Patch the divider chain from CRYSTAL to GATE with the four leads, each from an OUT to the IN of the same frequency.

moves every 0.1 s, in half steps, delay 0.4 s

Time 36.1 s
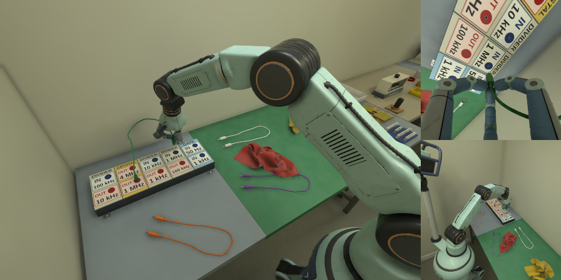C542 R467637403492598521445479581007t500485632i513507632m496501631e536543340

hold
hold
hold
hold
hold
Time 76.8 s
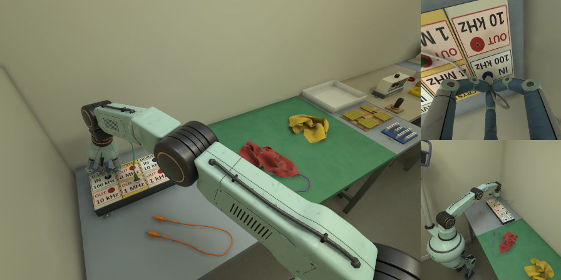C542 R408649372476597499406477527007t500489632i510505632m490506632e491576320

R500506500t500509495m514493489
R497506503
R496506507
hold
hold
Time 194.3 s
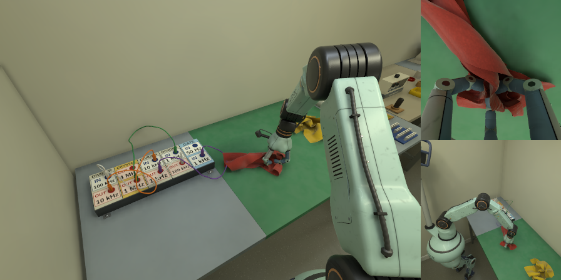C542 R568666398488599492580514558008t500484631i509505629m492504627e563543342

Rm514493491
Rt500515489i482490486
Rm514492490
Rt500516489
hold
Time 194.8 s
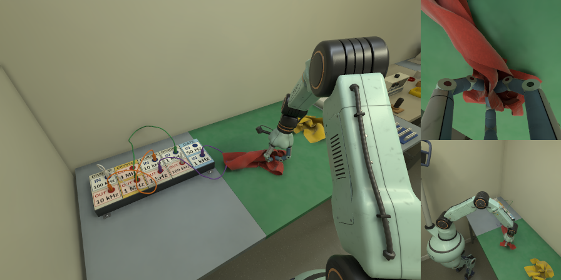C542 R568661398489599492580514558008t500485633i509505630m492504628e563541340

R502500501
R506498502i481489485
R510498501m514492490
R516498502
R520498503t500516488m515492490
R520496502
R520496502m515492489
R520496502
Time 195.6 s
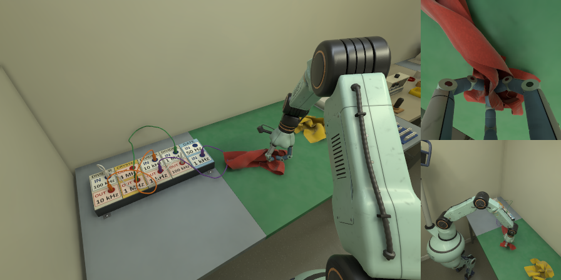C542 R570661398488599492580514558007t500485634i509505631m492504628e564541340

R518498503
R514498502t500517487
R510498501
hold
R504500501
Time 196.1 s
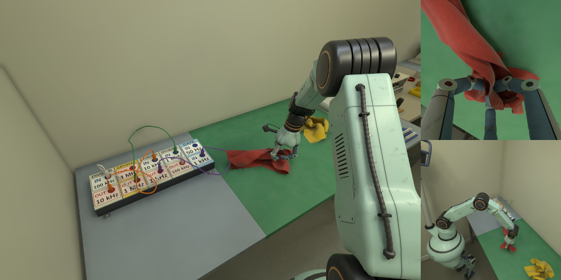C542 R575660399488599492580514558007t500485634i510505631m492503629e567541341

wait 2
R504508501
R506514500
R506518500
R506520500
R506518502
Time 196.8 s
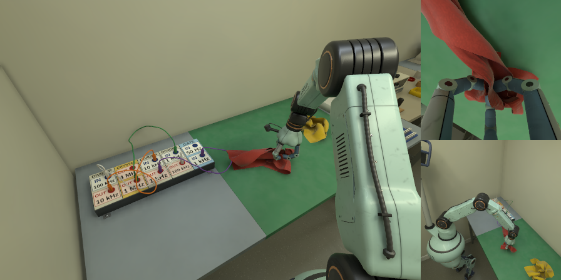C542 R576659399488599492580514558007t500485634i510505631m492503629e568541341

R506514502
R504510499
R504506499
R504504499
hold
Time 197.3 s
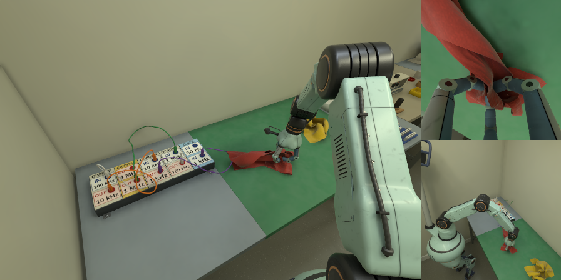C542 R577664399488599492580514558007t500485634i510505631m492503629e568544342

hold
Rt500514490i483491488m512494492
Rt500502499i498500500m498502503
Rt500485505i517511508m481512511
Rt500479505i524515508m474516511
Rt500479504i526516507m473516509
Rt500489502i514508503m480512504
Rt500497501i504503501m486509502
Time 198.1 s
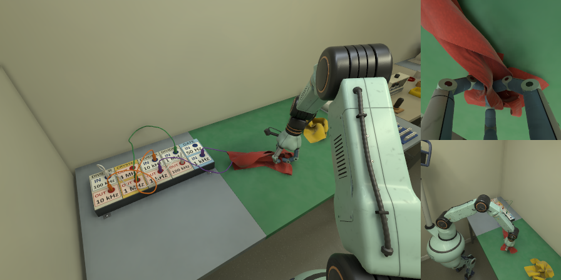C542 R577665399488599492580514558008t500484635i510505632m492503630e568544343

Rt500501500m489507501
hold
hold
Ri500499500m494504501
Rt500498501m495504501
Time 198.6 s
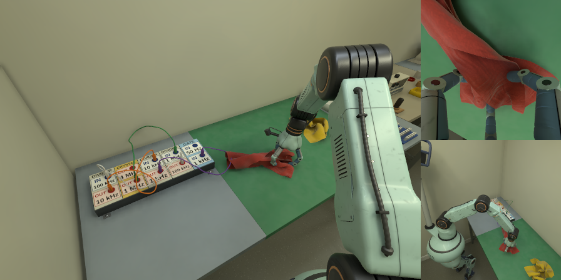C542 R577665399489599492580514558063t500461640i535520641m465520641e568544343

Rm497503501
hold
Rm498502501
Rm499502501
Rm499502501
Rm500502501
hold
Rm500502501
R500500500m500501501
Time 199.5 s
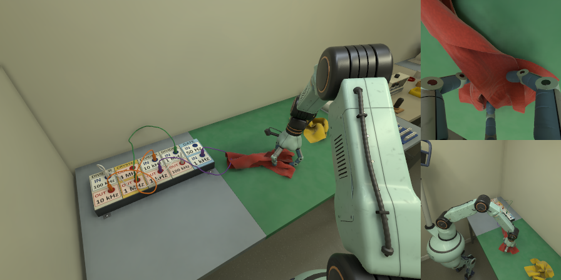C542 R577665399489599492580514558064t500461641i534519641m464521641e568544343

R500496500m500501501
R500490500m500501501
R500482500m500501500
R500474500m501499500
R501468498m501498499
R499458496
R500448494
R500436485
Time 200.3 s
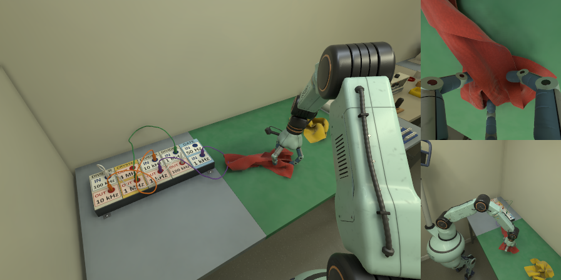C542 R577663399489599492580514558063t500461641i534519641m465521642e568543342

R500426479
R498422470
R498424464
R497426458
R499432452
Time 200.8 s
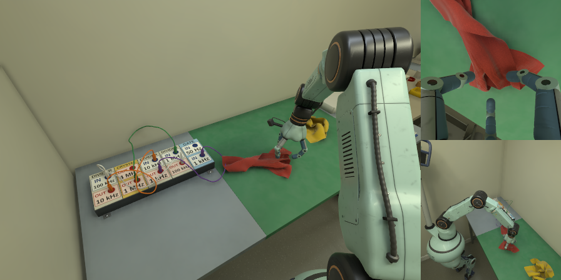C542 R577650397489599492580514558062t500461641i534519641m466519641e567535336

R498440448
R497450449
R497462458
R499474466
R501482475
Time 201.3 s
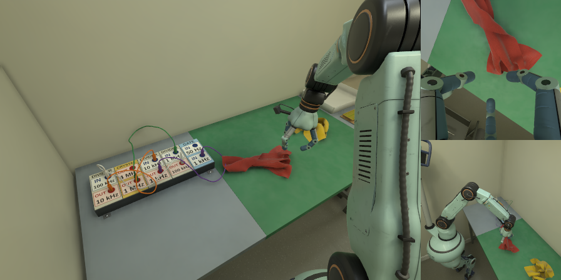C542 R577629386489599492580514558062t500461641i534519641m466519641e565520321

R500490484
R500494492
R499498496
hold
hold
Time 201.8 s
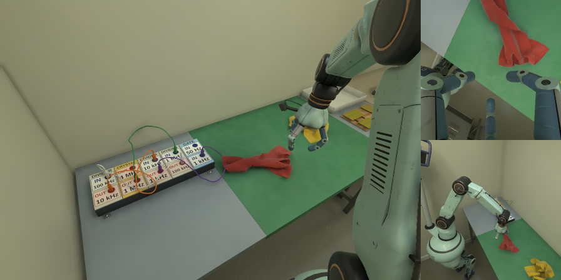C542 R576620375489599492580514558062t500461641i534519641m466519641e563513309

hold
hold
hold
hold
hold
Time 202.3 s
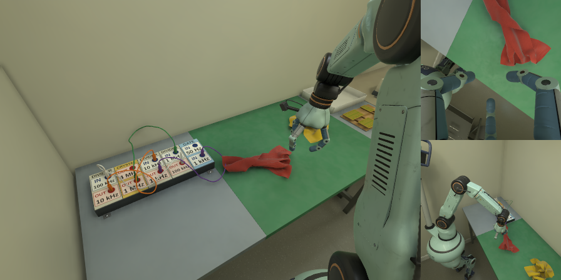C542 R576619374489599492580514558062t500461641i534519641m466519641e562512308

hold
hold
hold
hold
hold
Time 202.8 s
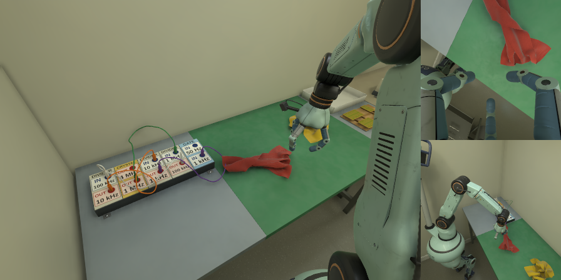C542 R576619374489599492580514558062t500461641i534519641m466519641e562512308

done
